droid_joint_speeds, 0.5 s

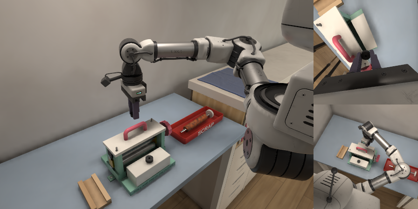R joints 55 103 -82 114 -75 91 -15, 676 34 179, 0 1 -100, 97 -24 0, 25. Torso joints 658. Base. Camera 182 360 555, 65 -57 -50, -66 -75 0

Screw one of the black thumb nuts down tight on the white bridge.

[0.11, -0.16, 0.18, 0.06, -0.05, 0.21, -1.98, 1.00, 0.000, 0.000, 0.000, 0.000]
